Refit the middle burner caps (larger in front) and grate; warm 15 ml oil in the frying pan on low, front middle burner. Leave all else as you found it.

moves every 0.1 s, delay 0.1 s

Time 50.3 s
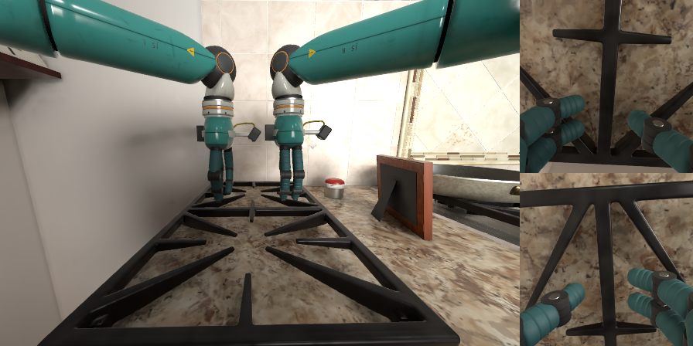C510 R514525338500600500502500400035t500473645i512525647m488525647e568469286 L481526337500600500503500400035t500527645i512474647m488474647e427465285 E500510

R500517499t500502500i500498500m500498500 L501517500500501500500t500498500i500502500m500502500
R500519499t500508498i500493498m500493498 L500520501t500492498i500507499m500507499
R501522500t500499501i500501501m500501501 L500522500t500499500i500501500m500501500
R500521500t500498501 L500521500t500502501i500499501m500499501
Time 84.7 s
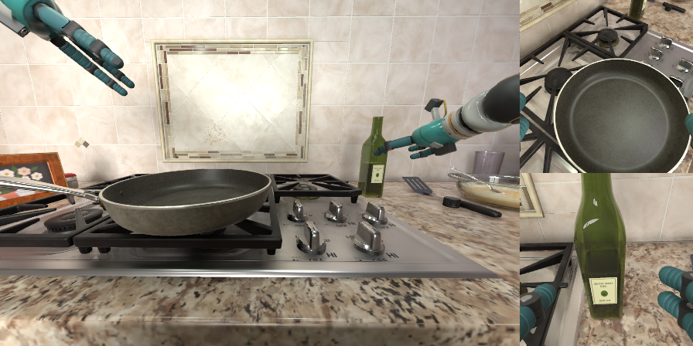C510 R596509374496541591600501504081t500451646i512550647m488550647e622461256 L438471333566563542554500416126t500576645i512426647m488426647e372454242 E500510

R497513526i500495500m500495500
R498511523m500496500
R499510522t500502500i500497500
R499510521t500499500i500499500m500499500
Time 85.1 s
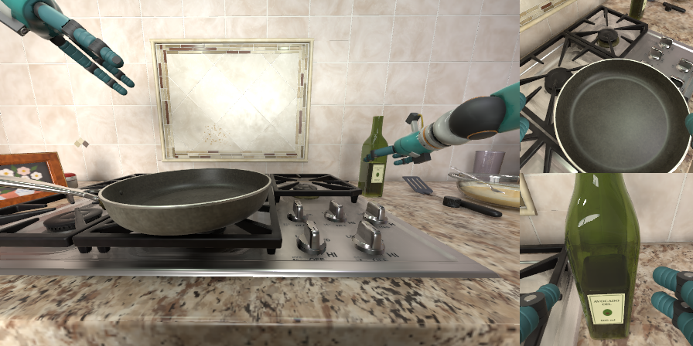C510 R595515385496541591600501504076t500452646i512545647m488545647e615467265 L438470333565563542554500416126t500576645i512426647m488426647e372454242 E500510

R499508518t500504500i500496500m500496500
R499505513500501499500t500502500i500499500m500499500
R500502507t500505500i500496500m500496500
Rt500501500i500501500m500501500
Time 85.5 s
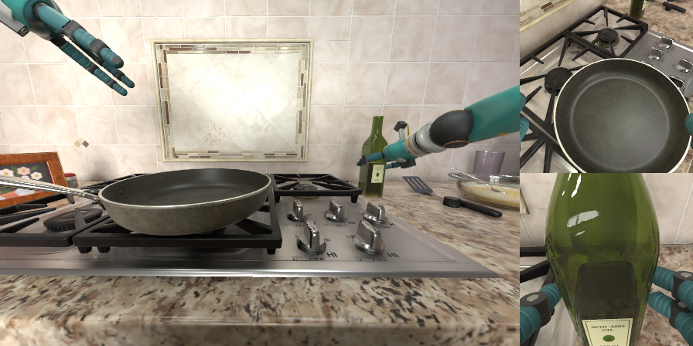C510 R595518392497541591600500504071t500455646i512543647m488543647e609469270 L438470333565563542554500416126t500576645i512426647m488426647e372454241 E500510

hold
Rt500499500m500502500
Rt500504500i500496500m500496500
Ri500495500m500495500
Rt500505500
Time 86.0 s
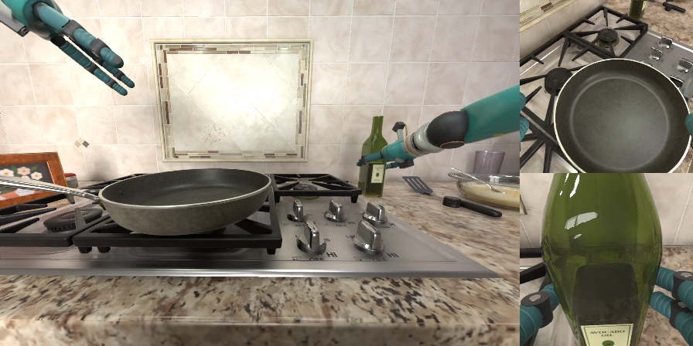C510 R595518393497541591600500503067t500457646i512542647m488542647e610469270 L438470333566563542554500416126t500576645i512426647m488426647e372454242 E500510

Rt500505500i500495500m500495500
Rt500505500i500495500m500495500
Rt500505500i500495500m500495500
Rt500500499i500495500m500495500
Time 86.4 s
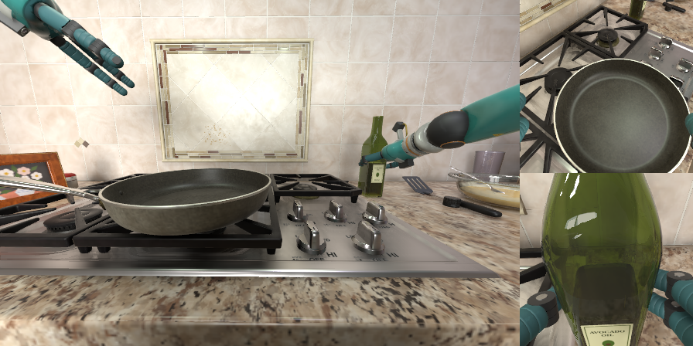C510 R595518393497541591600500503056t500463646i512536647m488536647e610469270 L438470333566563542554500416126t500576645i512426647m488426647e372454242 E500510

Rt500505499i500497499m500497499
Rt500515497i500490498m500490498
Rt500524494i500484496m500484496
Rt500526493i500482496m500482496
Rt500526493i500480496m500480496
hold
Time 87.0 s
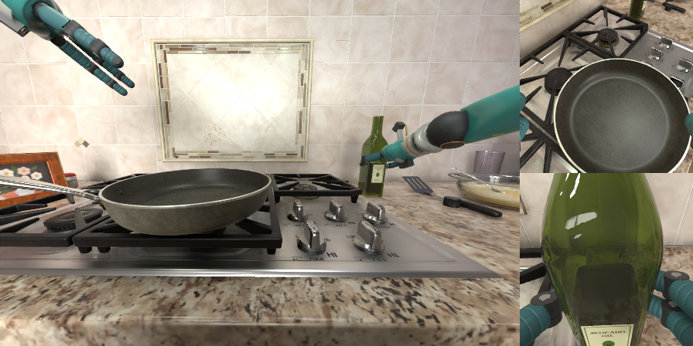C510 R595518393497541591600500503052t500465645i512535646m488534646e609469270 L438470333566563542554500416126t500576645i512426647m488426647e372454241 E500510

hold
R500495500
R500488499
R500473499
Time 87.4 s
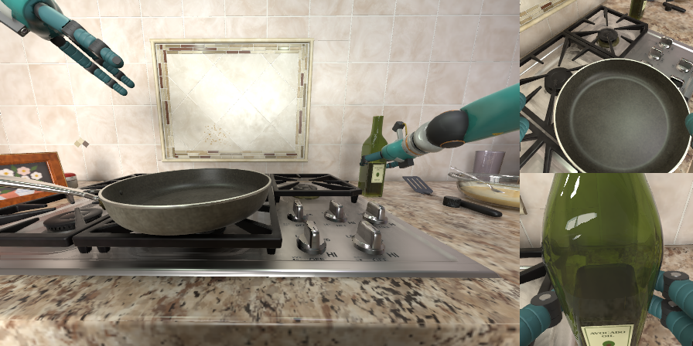C510 R595518392497541591600500503052t500465645i512534646m488534646e609469270 L438470333566563542554500416126t500576645i512426647m488426647e372454241 E500510

R500460499 L500499499
R498452499e492459497
R496452497e490457496
R489458494500499500500e493464493
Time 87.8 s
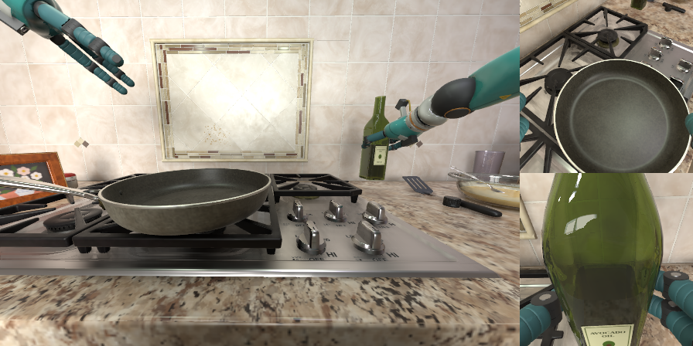C510 R595501392497541591600500503052t500465645i512535647m488534647e608457269 L438470333566562542554500416126t500576645i512426647m488426647e372454241 E500510

R480468489500498499500e499475491
R467480483500496498500e505486491
R456488478501495497500e507492491 Le500497499
R451493476501495497500e505495493
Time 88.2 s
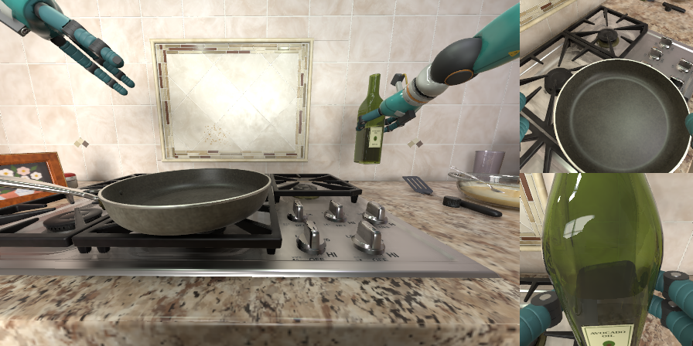C510 R581489385494541591600497509052t500465645i512535647m488534647e608444264 L438470333566563542554500416126t500576645i512426647m488426647e372453241 E500510

R449492475501495497500e502495496
R449496475501494497500e498495499
R448498475500494497500e495495502
R449493475501494497500e492492503
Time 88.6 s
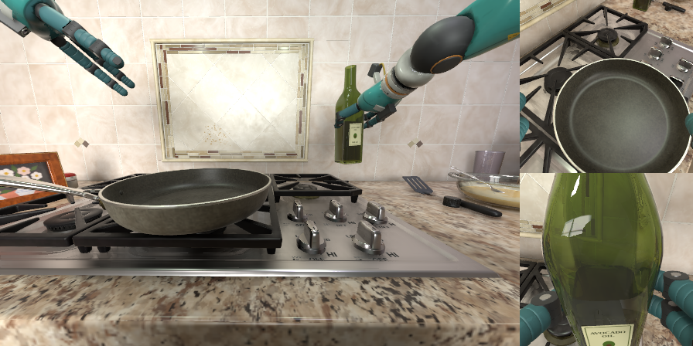C511 R558487374488540591598492516052t500465645i512535647m488534647e608442263 L438470333566562542554500416126t500576645i512426647m488426647e372453241 E500510

R449496474500494497500e489492505
R449496474500494497500e486493507
R448495474501495496500e482491508
R450501475503496489500e473490513
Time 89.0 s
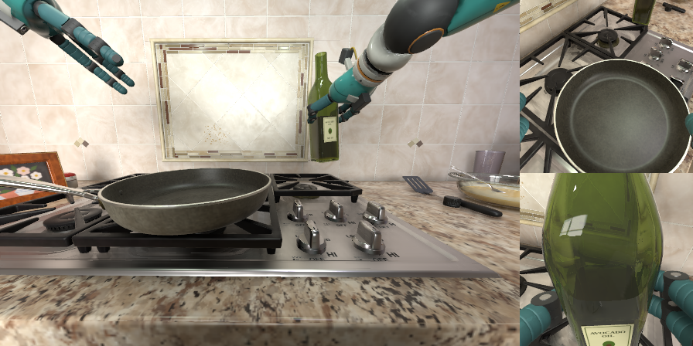C510 R536486363483540590596487524052t500465645i512535647m488534647e602439266 L438470333566563542554500416126t500576645i512426647m488426647e372453241 E500510

R451504476505497481500e462487516
R451506476507499473500e447485519
R453508477510500467500e435486518
R460512480510500463500e430490515
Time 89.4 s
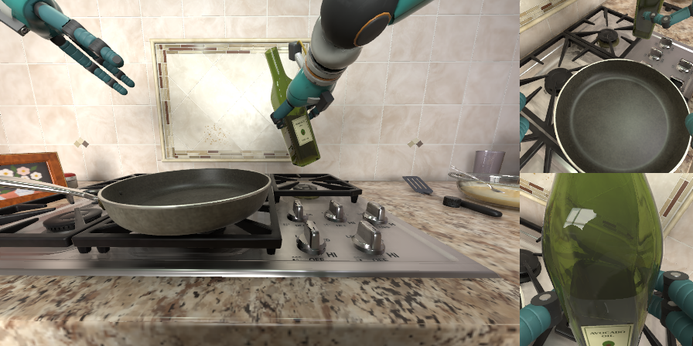C510 R517488354492537593586455525052t500465645i512534647m488534647e587434272 L438470333565563542554500416126t500576645i512426647m488426647e372453241 E500510

R468510484511500463500e432494509
R482512490511501463500
R493508496511501464500
R499507499508501470500
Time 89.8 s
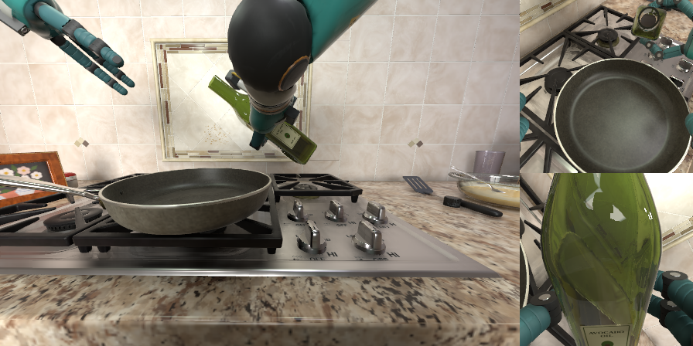C510 R507494348510518598542410512052t500464645i512534647m488533647e554433277 L438470333566563542554500416126t500576645i512426647m488426647e372453241 E500510

R500506500506500477500
R500502500505500485500
R500500499503501490500
R501499499502501493500
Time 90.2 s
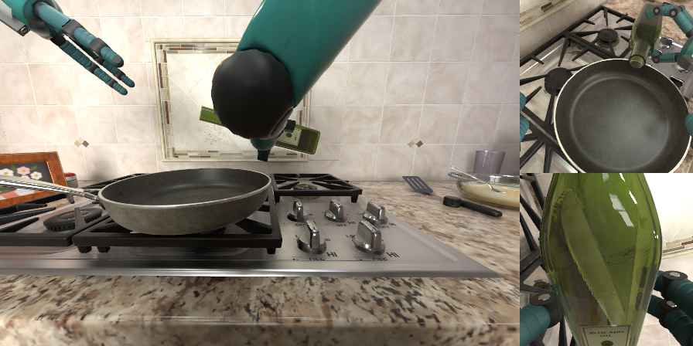C510 R507495348513508599519402505052t500464645i512534647m488533647e547434277 L438470333566563542554500416126t500576645i512426647m488426647e372453241 E500510

R501500499502500494500
R500500500502500495500
R500499500501500495500
R500499500501500496500
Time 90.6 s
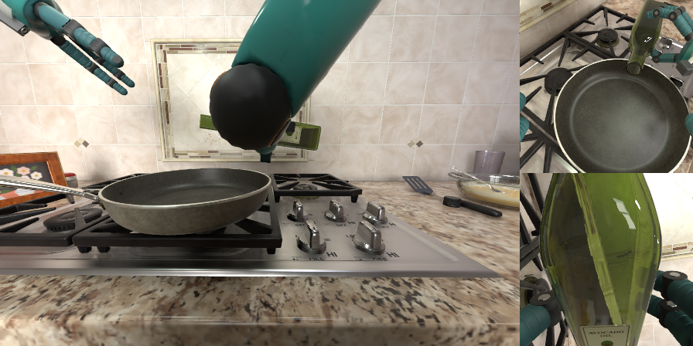C510 R507496348514504599509400503052t500464645i512534647m488533647e544435276 L438470333566563542554500416126t500576645i512426647m488426647e372453241 E500510

R500499499501500497500
R500499499501500498500
R500498499501500498500
hold
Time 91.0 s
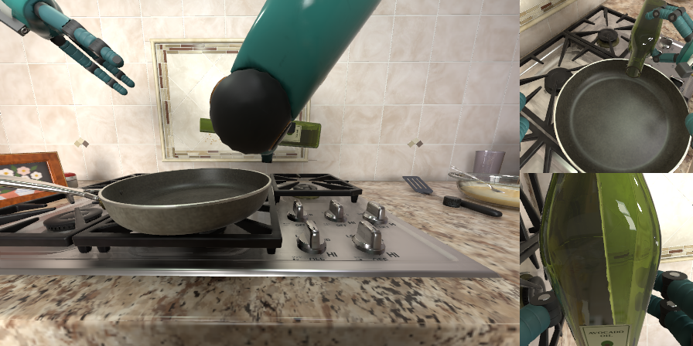C510 R507495348514503599506400502052t500464645i512533647m488533647e543435276 L438470333566563542554500416126t500576645i512426647m488426647e372453241 E500510

R500499500
hold
hold
hold
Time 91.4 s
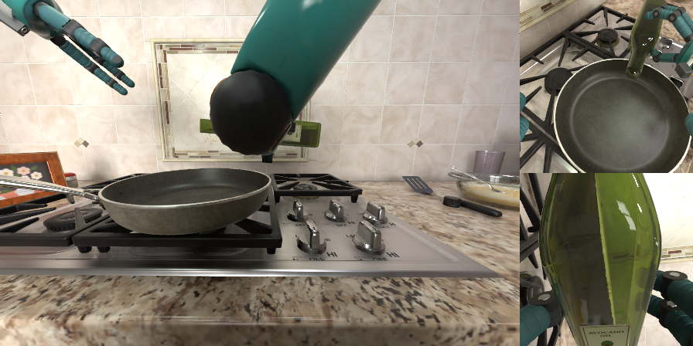C510 R507495348514502599506400502052t500464645i512533647m488533647e543435276 L438470333566563542554500416126t500576645i512426647m488426647e372453241 E500510

hold
hold
hold
hold
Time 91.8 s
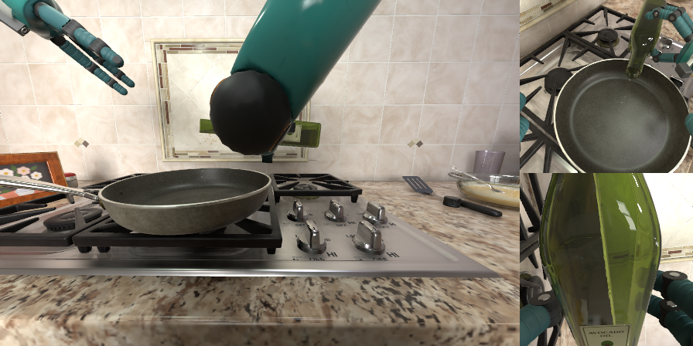C510 R507496348514502599506400502052t500464645i512533647m488533647e543435276 L438470333566563542554500416126t500576645i512426647m488426647e372453241 E500510

hold
hold
hold
hold
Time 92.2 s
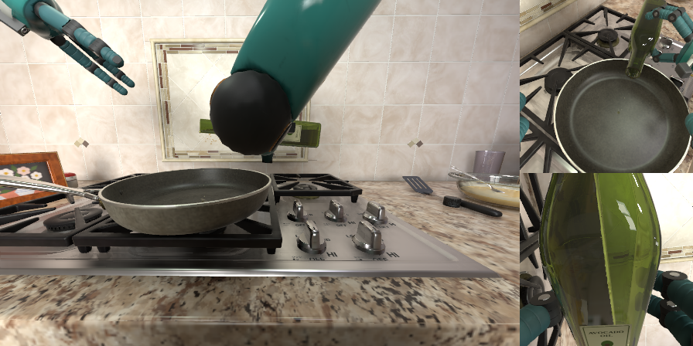C510 R507496348514502599506400502052t500464645i512533647m488533647e543435276 L438470333566563542554500416126t500576645i512426647m488426647e372453241 E500510

hold
hold
hold
hold
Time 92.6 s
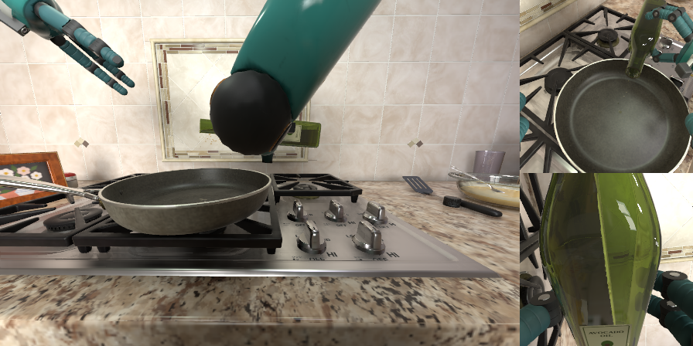C510 R507496348514502599506400502052t500464645i512533647m488533647e543435276 L438470333566563542554500416126t500576645i512426647m488426647e372453241 E500510

hold
hold
hold
hold
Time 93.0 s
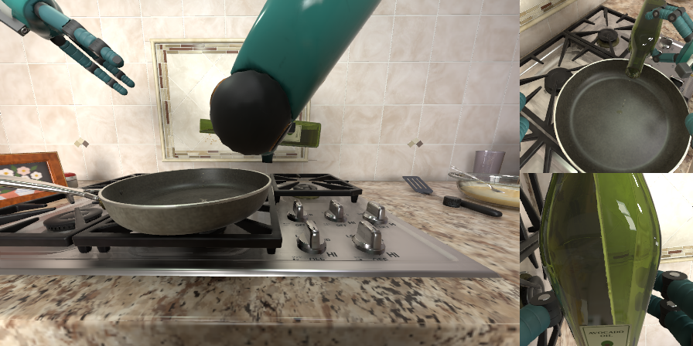C510 R507496348514502599506400502052t500464645i512533647m488533647e543435276 L438470333566563542554500416126t500576645i512426647m488426647e372453241 E500510

hold
hold
hold
R500499499500500499500
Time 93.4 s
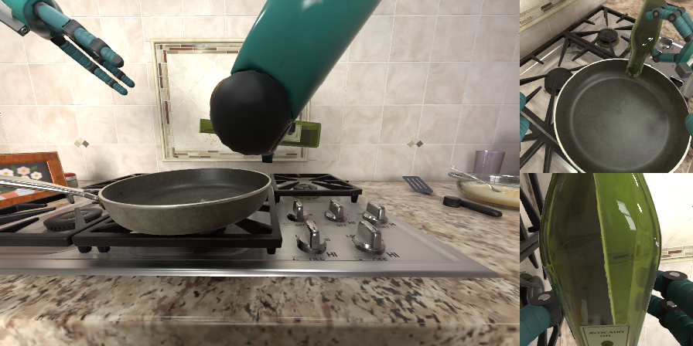C510 R507496348514502599506400502052t500464645i512533647m488533647e543435276 L438470333566563542554500416126t500576645i512426647m488426647e372453241 E500510

hold
hold
hold
hold
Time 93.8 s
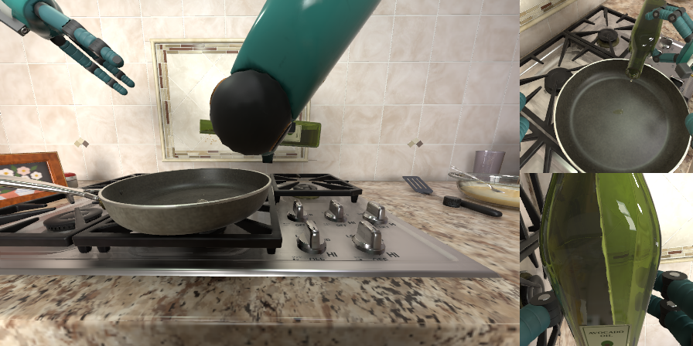C510 R507496348514503599505400502052t500464645i512533647m488533647e543435276 L438470333566563542554500416126t500576645i512426647m488426647e372453241 E500510

hold
hold
hold
hold
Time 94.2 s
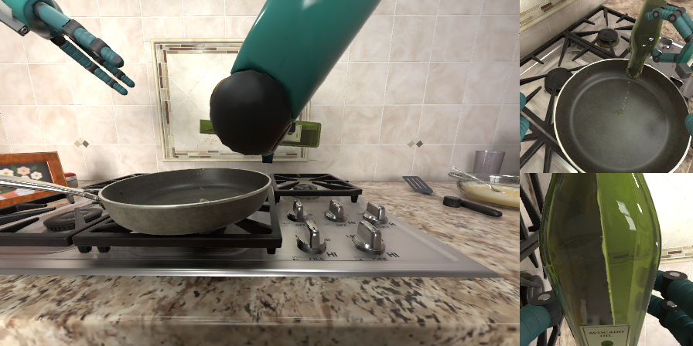C510 R507496348514502599505400502052t500464645i512533647m488533647e543435276 L438470333566563542554500416126t500576645i512426647m488426647e372453241 E500510

hold
hold
hold
hold
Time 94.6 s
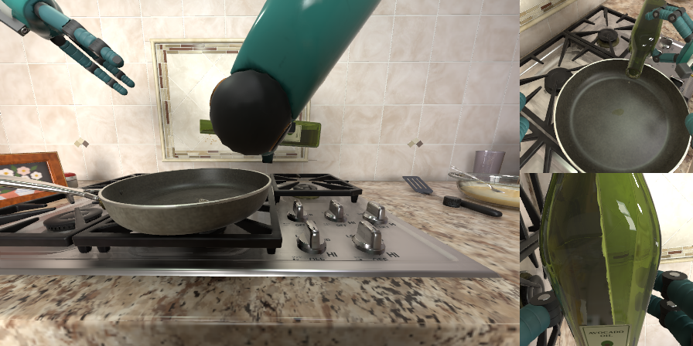C510 R507496348514502599505400502052t500464645i512533647m488533647e543435276 L438470333566563542554500416126t500576645i512426647m488426647e372453241 E500510

hold
hold
R500498500501500499500
hold
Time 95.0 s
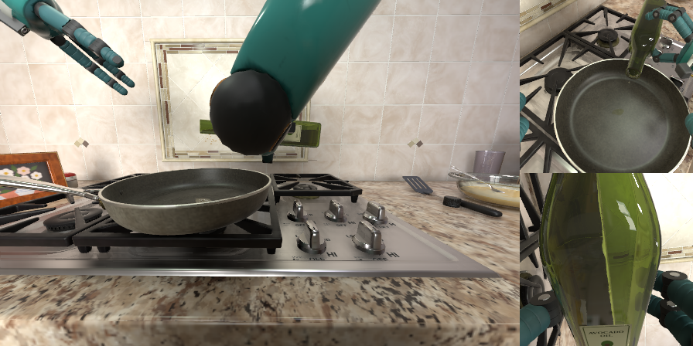C510 R507496348514502599505400502052t500464645i512533647m488533647e543435276 L438470333566563542554500416126t500576645i512426647m488426647e372453241 E500510

hold
hold
hold
hold
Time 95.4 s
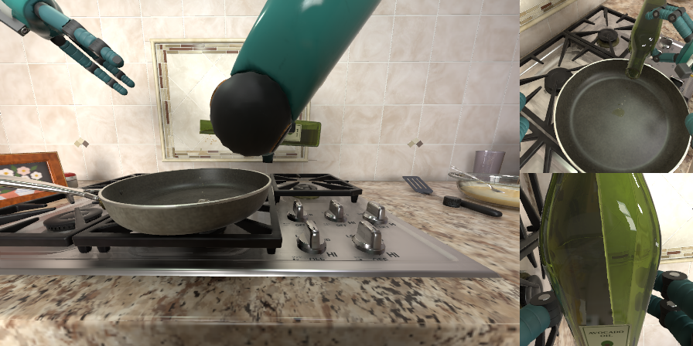C510 R507495348514502599504400501052t500464645i512533647m488533647e542435276 L438470333566563542554500416126t500576645i512426647m488426647e372453241 E500510

hold
hold
hold
hold
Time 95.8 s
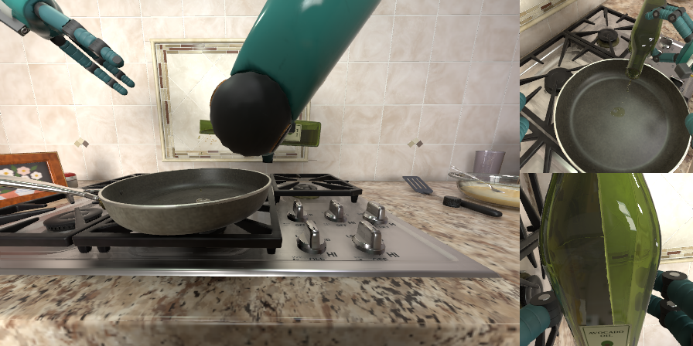C510 R507495348514502599504400501052t500464645i512533647m488533647e542435276 L438470333566563542554500416126t500576645i512426647m488426647e372453241 E500510

hold
hold
hold
hold
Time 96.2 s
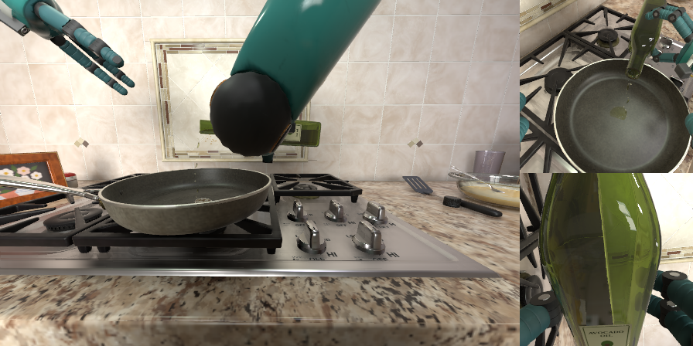C510 R507495348514502599504400501052t500464645i512533647m488533647e542435276 L438470333566563542554500416126t500576645i512426647m488426647e372453241 E500510

hold
hold
hold
hold
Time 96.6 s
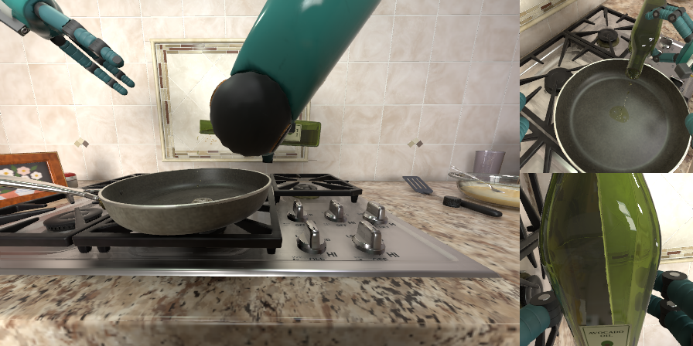C510 R507495348514502599504400501052t500464645i512533647m488533647e542435276 L438470333566563542554500416126t500576645i512426647m488426647e372453241 E500510

hold
hold
hold
hold
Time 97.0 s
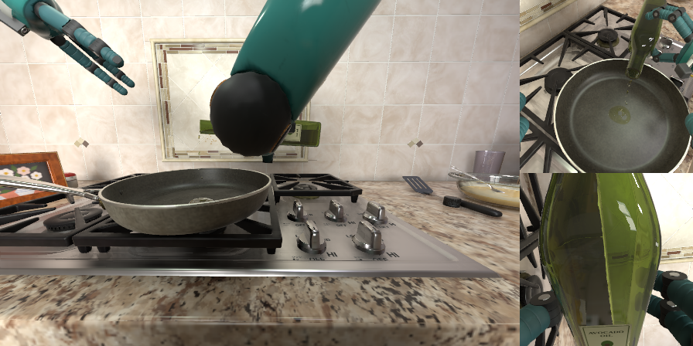C510 R507495348514502599504400501052t500464645i512533647m488533647e542435276 L438470333566563542554500416126t500576645i512426647m488426647e372453241 E500510

hold
hold
hold
hold
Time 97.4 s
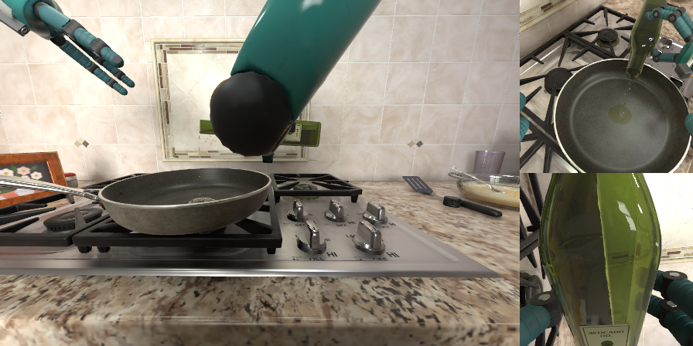C510 R507495348514502599504400501052t500464645i512533647m488533647e542435276 L438470333566563542554500416126t500576645i512426647m488426647e372453241 E500510

hold
hold
hold
hold
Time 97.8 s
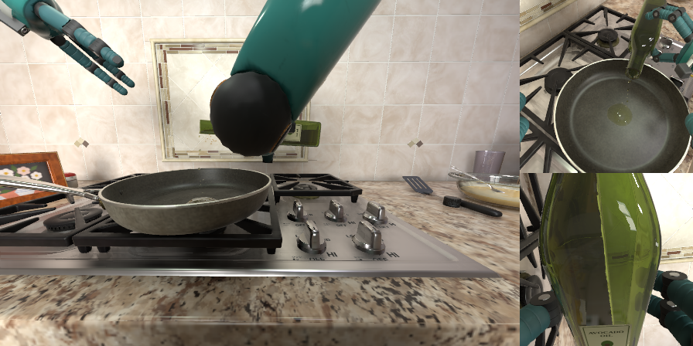C510 R507495348514502599504400501052t500464645i512533647m488533647e542435276 L438470333566563542554500416126t500576645i512426647m488426647e372453241 E500510

hold
hold
hold
hold
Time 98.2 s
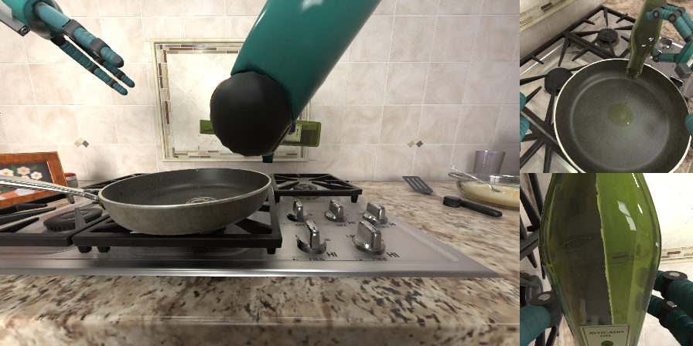C510 R507495348514502599504400501052t500464645i512533647m488533647e542435276 L438470333566563542554500416126t500576645i512426647m488426647e372453241 E500510

hold
hold
hold
hold
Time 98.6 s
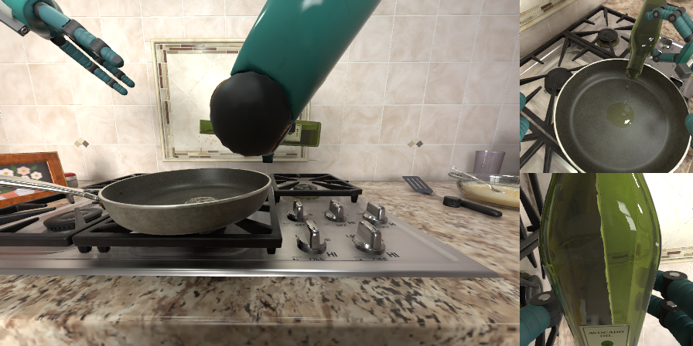C510 R507495348514502599504400501052t500464645i512533647m488533647e542435276 L438470333566563542554500416126t500576645i512426647m488426647e372453241 E500510

hold
hold
hold
hold
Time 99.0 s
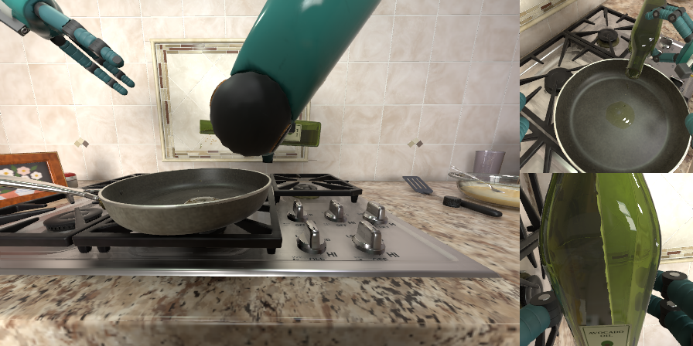C510 R507495348514502599504400501052t500464645i512533647m488533647e542435276 L438470333566563542554500416126t500576645i512426647m488426647e372453241 E500510

hold
hold
hold
hold
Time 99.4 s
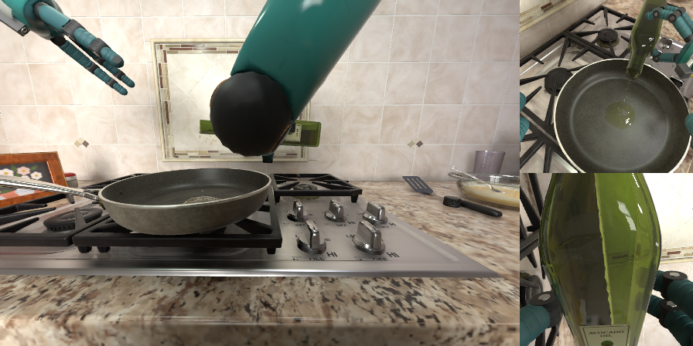C510 R507495348514502599504400501052t500464645i512533647m488533647e542435276 L438470333566563542554500416126t500576645i512426647m488426647e372453241 E500510

hold
hold
hold
R500499500499500504500
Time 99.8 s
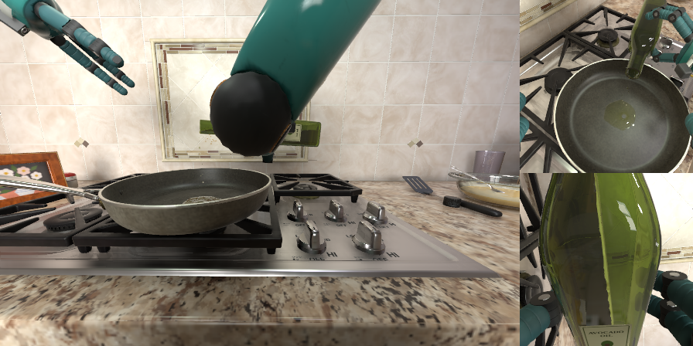C510 R507495348514502599504400501052t500464645i512533647m488533647e542435276 L438470333566563542554500416126t500576645i512426647m488426647e372453241 E500510

R500499500498500509500
R500498499496500513500
R501497499495500516500
R501495500495500518500
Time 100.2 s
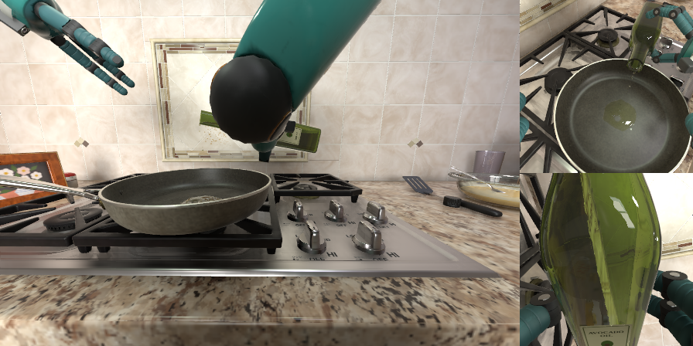C510 R507495348513509599520402506052t500464645i512534647m488533647e546435277 L438470333566563542554500416126t500576645i512426647m488426647e372453241 E500510

R501493500495500521500
R501489500493499527500
R504488501491499532500e539494497
R516486507491499535500e551497495
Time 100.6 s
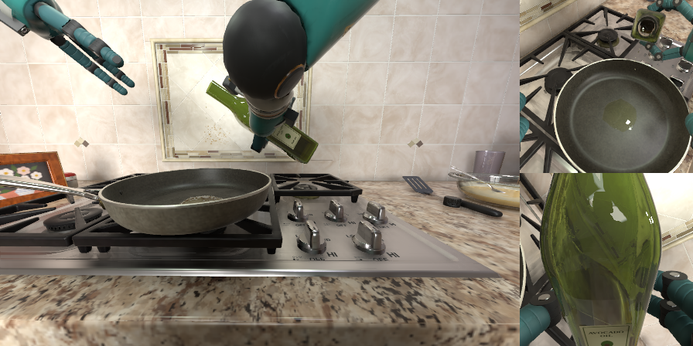C511 R507493348507523597554417516052t500464645i512534647m488533647e557433277 L438470333566562542554500416126t500576645i512426647m488426647e372453241 E500510

R528486513490499535500e563502491
R539487519490499535500e569508487
R545487522491500534500e567512482
R548492522492501529500e557515481
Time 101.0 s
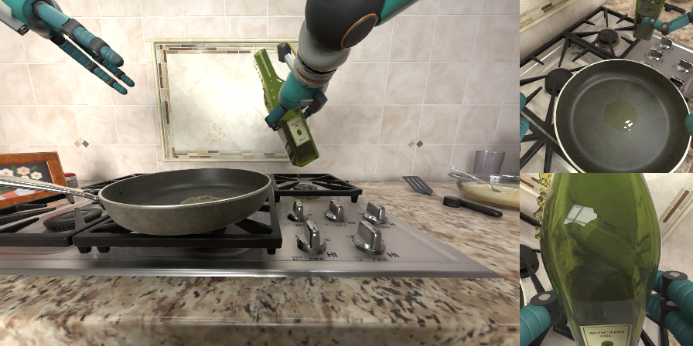C510 R522488356489539591590466526052t500464645i512534647m488533647e590435271 L438470333566563542554500416126t500576645i512426647m488426647e372453241 E500510

R548491523495501522500e543512481
R548497523497503513500e530510486
R549501523499505506500e520509491
R549502524500505503500e515508493
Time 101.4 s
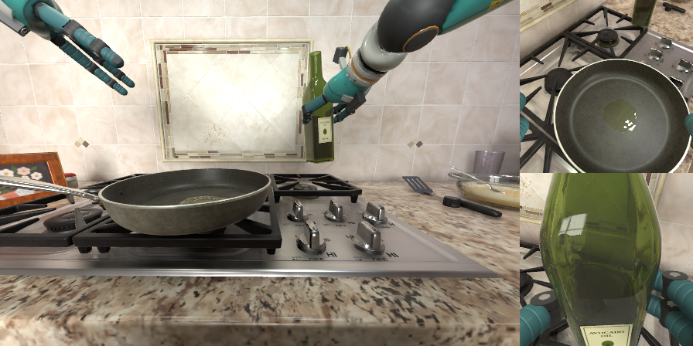C510 R543487367484541590597489522052t500464645i512534647m488534647e605440265 L438471333565563542554500416126t500576645i512426647m488426647e372453241 E500510

R549499524501505503500e512506493
R550502523500505503500
R550503523499505502500
R549502524500506503500
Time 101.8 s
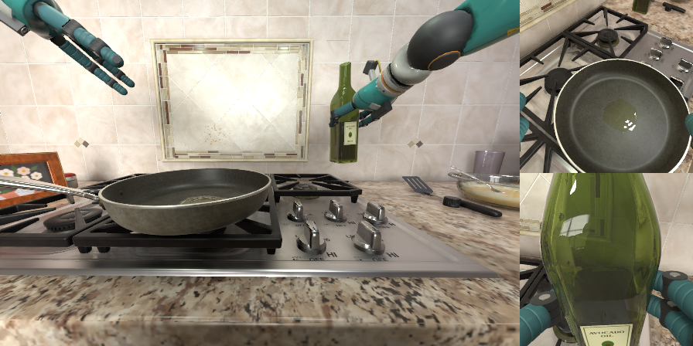C510 R565488378489541591599494515052t500464645i512534647m488534647e609443263 L438470333566563542554500416126t500576645i512426647m488426647e372453241 E500510

R548502524500506503500e499504503
R549503523499506503500e494501506
R545502522500505503500e492502508
R537510517500504502500
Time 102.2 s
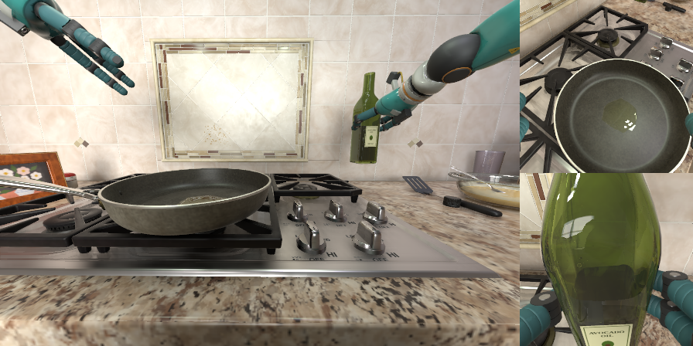C511 R584489387494541591600498507052t500464645i512534647m488534647e608445264 L438470333565563542554500416126t500576645i512426647m488426647e372453241 E500510

R526521513500503501500
R516529508
R507535503
R503538500
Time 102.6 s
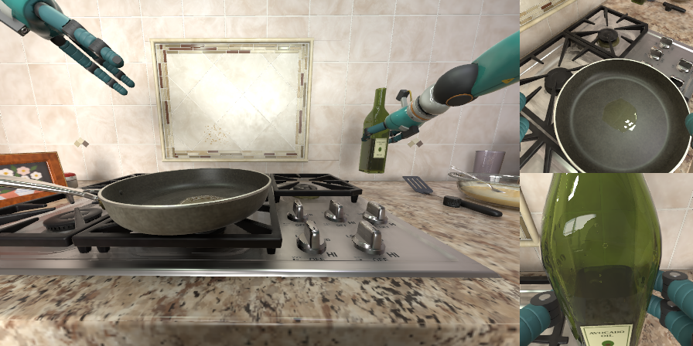C511 R594500392496541591600500504052t500464645i512534647m488534647e607451268 L438470333565563542554500416126t500576645i512426647m488426647e372453241 E500510

R501538500
R500531499
R499521499
R500511499
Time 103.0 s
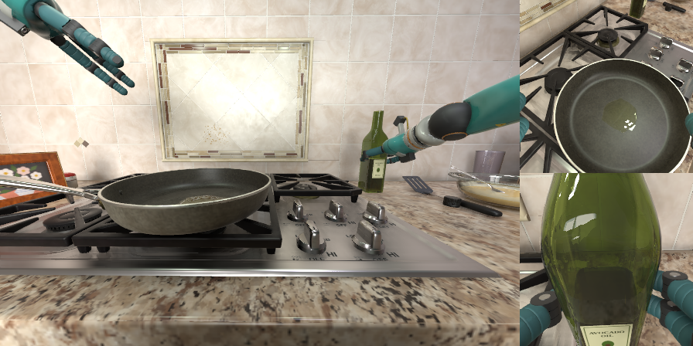C511 R595515392497541591600500504052t500464645i512534647m488534647e609466269 L438470333565563542554500416126t500576645i512426647m488426647e372453241 E500510

R499507499
R500503499
hold
hold
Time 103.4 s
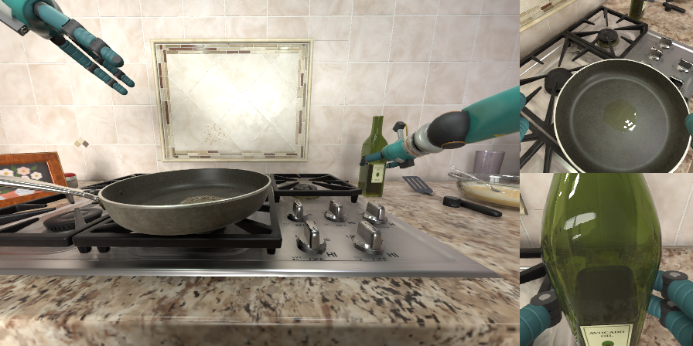C510 R595518392497540591600500504052t500464645i512534647m488534647e610470270 L438470333566563542554500416126t500576645i512426647m488426647e372453241 E500510

R499501500t500520495i500485497m500485497 L492500491497498503500
Rt500507499i500495499m500495499 L484499480494495508500
Rt500499500i500501500m500501500 L476497470491492512500
Rt500498500i500502500m500502500 L471498464488490515500
